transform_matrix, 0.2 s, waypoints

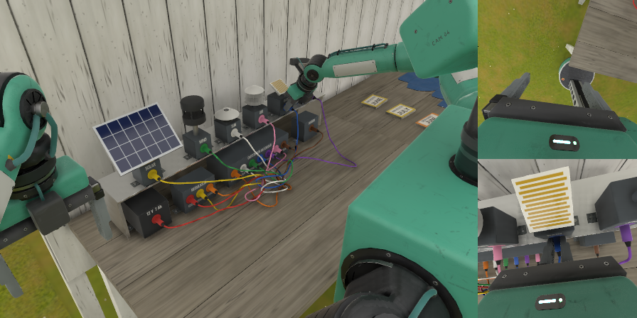R 750 -554 185, 54 -4 -84, -7 -100 0, 13. L 413 388 453, 0 1 -100, 0 -100 -1, 110. Base. Camera 18 453 814, 58 -58 -57, -73 -68 -5
right matrix: 0.838 -0.071 0.541 0.750 -0.058 -0.997 -0.041 -0.554 0.543 0.003 -0.840 0.185; gripper: 0.013
left matrix: 1.000 0.001 0.004 0.413 0.001 -1.000 0.005 0.388 0.004 -0.005 -1.000 0.453; gripper: 0.110
base: 0.000 0.000 0.000

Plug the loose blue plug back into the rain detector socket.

right matrix: 0.834 -0.071 0.547 0.749 -0.061 -0.997 -0.037 -0.554 0.548 -0.002 -0.837 0.186; gripper: 0.024
left matrix: 1.000 0.001 0.004 0.413 0.001 -1.000 0.003 0.388 0.004 -0.003 -1.000 0.453
